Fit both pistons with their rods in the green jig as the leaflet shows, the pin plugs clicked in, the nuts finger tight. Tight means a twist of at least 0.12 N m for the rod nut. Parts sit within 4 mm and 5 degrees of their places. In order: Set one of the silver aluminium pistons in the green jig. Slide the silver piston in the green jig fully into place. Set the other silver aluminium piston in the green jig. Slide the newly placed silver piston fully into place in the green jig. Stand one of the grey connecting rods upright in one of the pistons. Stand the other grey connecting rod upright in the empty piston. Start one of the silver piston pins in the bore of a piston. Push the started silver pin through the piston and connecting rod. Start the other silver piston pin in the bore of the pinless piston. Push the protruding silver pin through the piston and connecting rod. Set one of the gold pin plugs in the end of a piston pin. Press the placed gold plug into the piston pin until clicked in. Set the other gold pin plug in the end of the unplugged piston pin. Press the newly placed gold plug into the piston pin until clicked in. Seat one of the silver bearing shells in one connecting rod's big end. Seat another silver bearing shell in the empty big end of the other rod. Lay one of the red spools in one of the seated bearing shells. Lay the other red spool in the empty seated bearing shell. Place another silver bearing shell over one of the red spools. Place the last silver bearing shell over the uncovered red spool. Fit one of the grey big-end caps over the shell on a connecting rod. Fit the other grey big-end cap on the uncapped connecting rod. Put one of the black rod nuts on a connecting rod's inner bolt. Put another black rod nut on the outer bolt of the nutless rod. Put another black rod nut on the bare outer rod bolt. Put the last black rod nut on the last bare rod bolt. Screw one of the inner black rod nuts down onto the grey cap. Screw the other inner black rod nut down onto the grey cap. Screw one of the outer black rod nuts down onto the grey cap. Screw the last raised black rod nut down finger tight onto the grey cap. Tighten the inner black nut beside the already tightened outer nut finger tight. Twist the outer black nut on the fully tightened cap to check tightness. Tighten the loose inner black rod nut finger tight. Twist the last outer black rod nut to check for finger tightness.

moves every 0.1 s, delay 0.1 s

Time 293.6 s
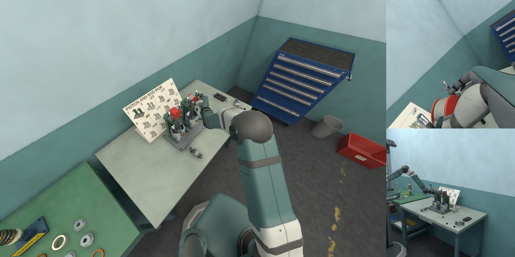C555 R502640409424519562564501577034t515513624i515581625m506543574e537566297 E540555

R501500499t500492500i499507500
R506498495500501500500t500484500i499515500
R511497490t500483499i500517499
R518495482500502499500t500489499i500509499
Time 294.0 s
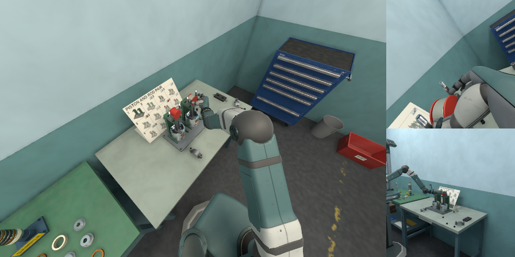C555 R504639408425519563564501577049t515503625i515591626m506543574e538565296 E540555

R520496474500502497500t500499500i500499500
R508501465499499491500t500504501
R493509457498495484500
R481515451497491478500t500503500
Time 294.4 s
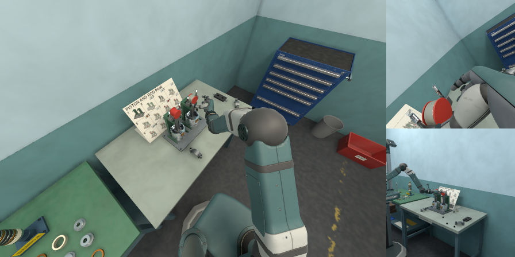C555 R509639396426526563564496577054t515500624i515593625m506544574e539557290 E540555

R476517447497489475500
R477516451498488477500
R479514458499489481500
R483511469499491486500
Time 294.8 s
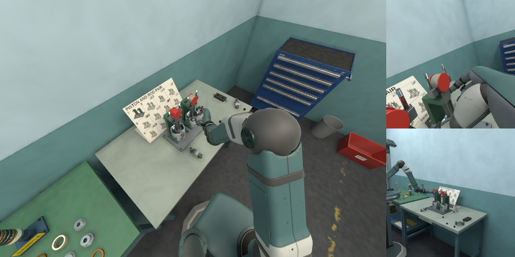C555 R501646376430550551549480585052t515502624i515593625m506544574e537551283 E540555

R488508479499494490500
R493504489
hold
hold
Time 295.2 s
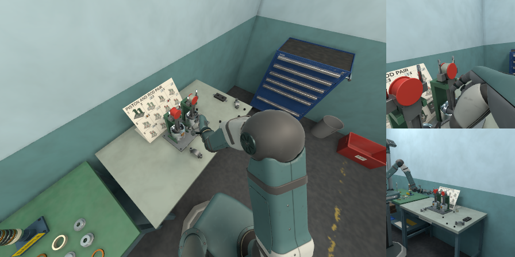C555 R497649368433559546540476588052t515502624i515593625m506544574e535549281 E540555

R499500500500500500500
hold
hold
B502500500
B507500500
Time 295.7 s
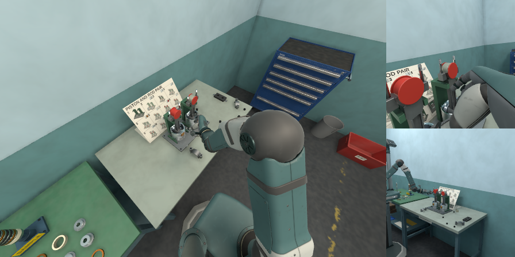C555 R497649368433559546540476589052t515502624i515593625m506544574e536549281 E540555

B516500500
B525500500
B534500500
B541500500
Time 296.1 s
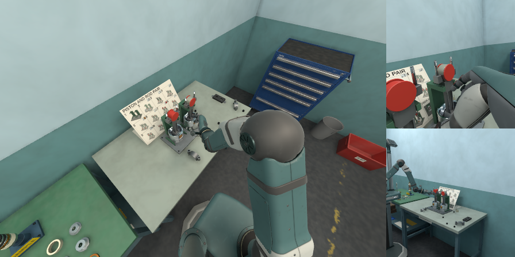C555 R497649368433559546540476589052t515502624i515593625m506544574e536549281 E540555

B548500500
B555500500
B561500500
B566500500
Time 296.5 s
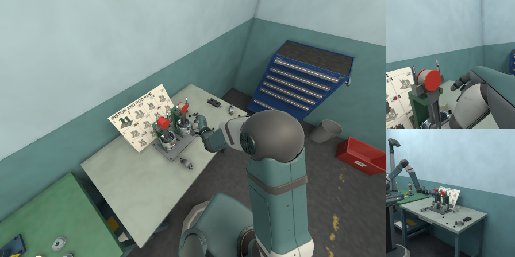C555 R497649368433559546540476589052t515502624i515593625m506544574e536549281 E540555

B570500500
B573500500
B574500500
B575500500
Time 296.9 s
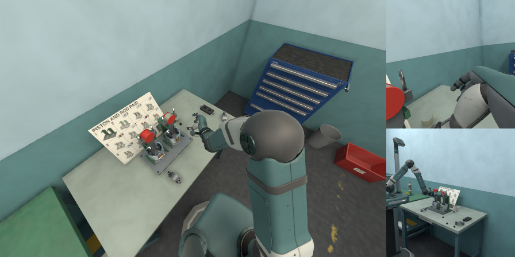C555 R497650368433559546540476589052t515502624i515593625m506544574e535549281 E540555

B575500501
B574500501
B571500500
B568500500
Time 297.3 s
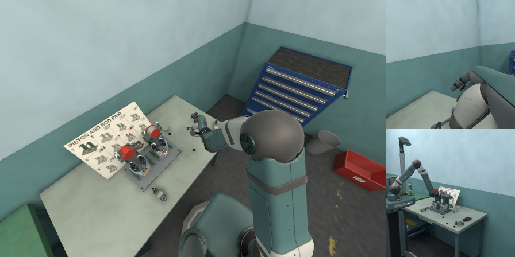C555 R497650368433559546540476589052t515502624i515593625m506544574e535549281 E540555

B564500500
B559500500
B552500500
B546500500
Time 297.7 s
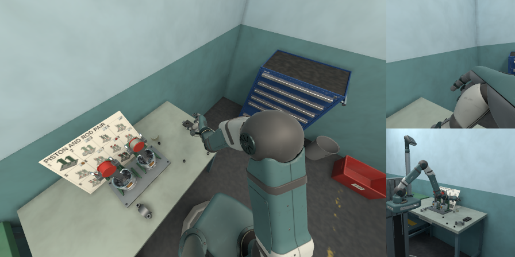C555 R497650368433559546540476589052t515502624i515593625m506544574e535549281 E540555

B538500500
B530500500
B522500500
B514500500
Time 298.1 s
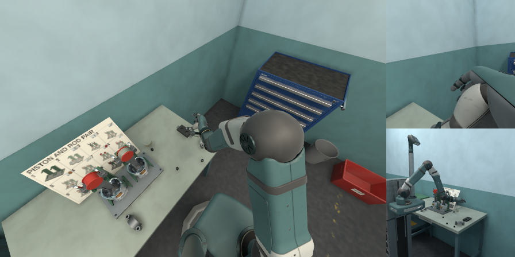C555 R497650368433559546540476589052t515502624i515593625m506544574e535549281 E540555

hold
hold
hold
hold
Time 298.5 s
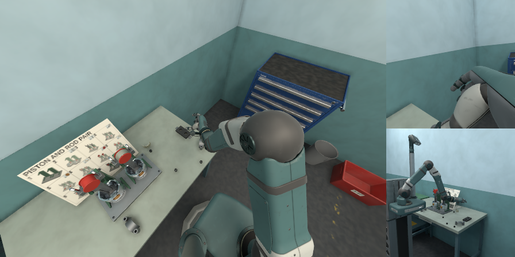C555 R497649368433559546540476589052t515502624i515593625m506544574e536549281 E540555

hold
R493502499501497497500
R484505498501494492500
R471509498502490486500
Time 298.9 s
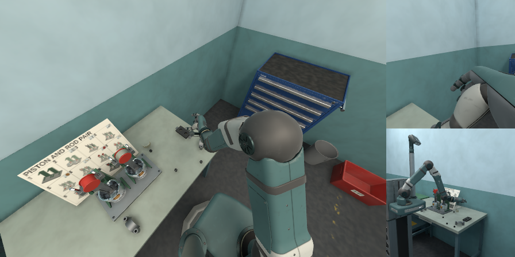C555 R494651368434561544535473590052t515502624i515593625m506544574e534550281 E540555

R460512497504485480500
R448517495506480475500
R440520493507477472500
R435521492508475470500
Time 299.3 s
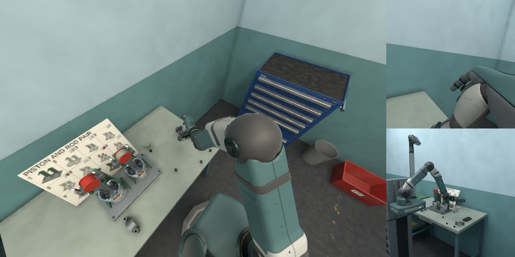C555 R476658366448578534501460592052t515502624i515593625m506544574e526554282 E540555

R434521492509474470500
R433522491511474471500
R434522491512474473500
R434523491513473473500
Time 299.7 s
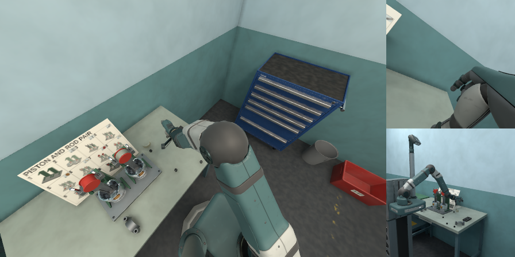C555 R450667363472590532452458577052t515502624i515593625m506544574e513562283 E540555

R435523490513473474500
R441520490512476477500
R450517491511479482500
R463513493508485487500
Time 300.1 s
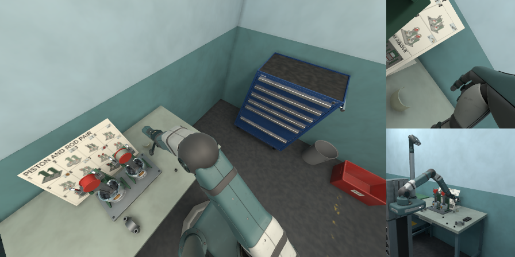C555 R428676360490591541418469548052t515502624i515593625m506544574e502574283 E540555

R476509495506490492500
R488503497503495496500
hold
R499499499
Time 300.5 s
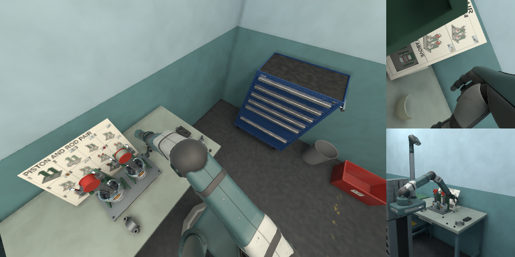C555 R421678359493589545411474538052t515502624i515593625m506544574e498578282 E540555

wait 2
R500500500
B502500500
B510500500
B521500500
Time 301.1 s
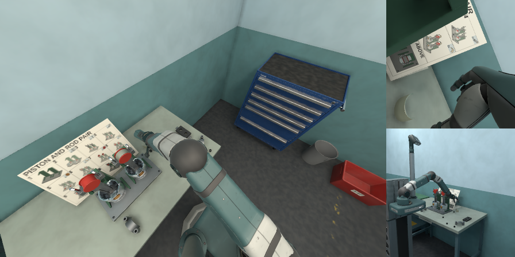C555 R421678359493589545411474538052t515502624i515593625m506544574e498578282 E540555

B532500501
B542500501
B551500501
B559500501
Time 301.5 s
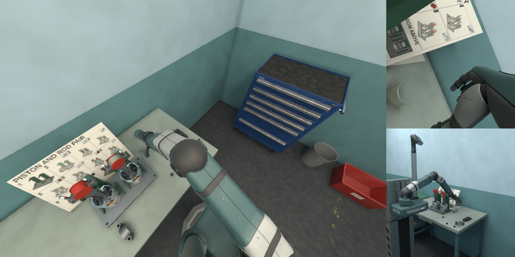C555 R421678360493589545411474538052t515502624i515593625m506544574e500578285 E540555

B564500501
B568500502
B571500502
B572500502
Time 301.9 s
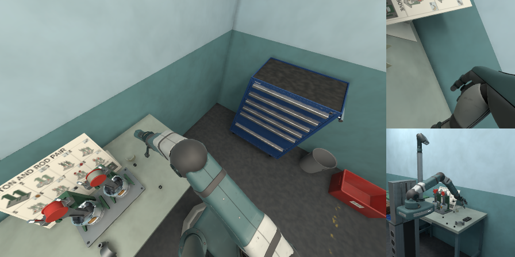C555 R421678359493589545412474538052t515502624i515593625m506544574e501578285 E540555

B571500501
B567500501
B562500501
B555500501
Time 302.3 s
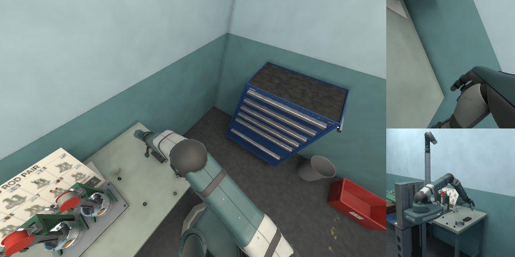C555 R421678359493589545412473538052t515502624i515593625m506544574e500578284 E540555

B547500501
B537500501
B527500501
B516500500
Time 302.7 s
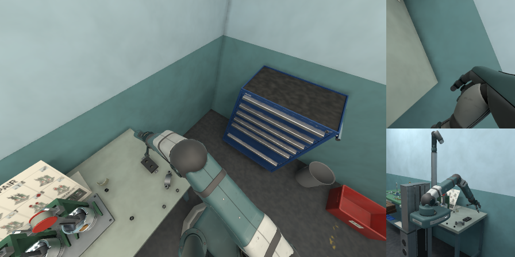C555 R421678359493589545412473538052t515502624i515593625m506544574e498578283 E540555

B506500503
B501500513
B499500530
R499500499 B500500548
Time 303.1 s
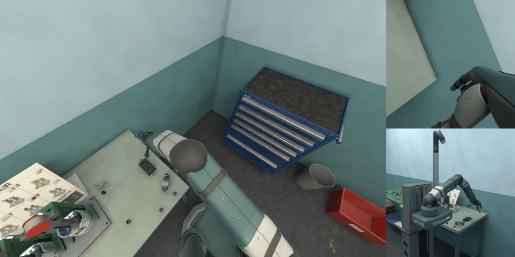C555 R421678359493589545412473538052t515502624i515593625m506544574e497578282 E540555

R499500499 B500500561
B500500569
R500499499 B500500569
B500500564
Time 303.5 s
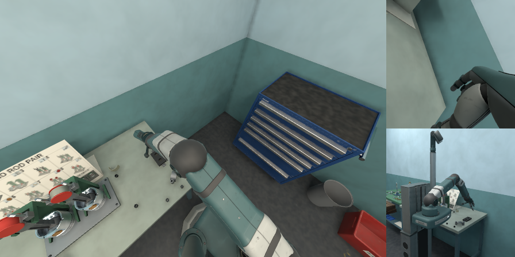C555 R421678359493589545411473538052t515502624i515593625m506543574e496578281 E540555

B500500552
R501500501500500500500 B500500537
B500500517
R502500501
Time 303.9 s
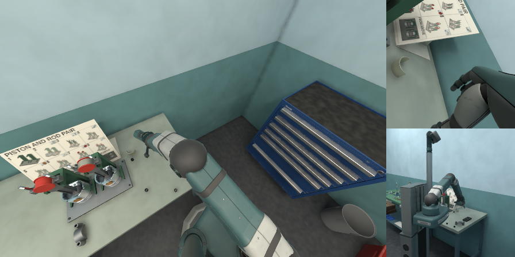C555 R421678359493589545411474538052t515502624i515593625m506544574e498578282 E540555

hold
hold
hold
hold
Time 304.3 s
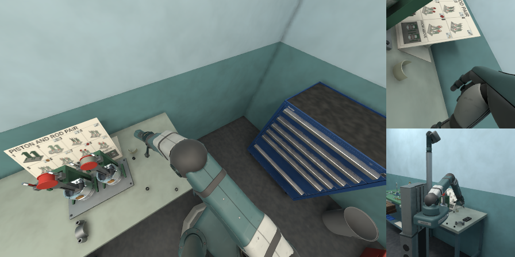C555 R421678359493589545411474538052t515502624i515593625m506544574e498578282 E540555

E514500
E541500
E576500
E605500
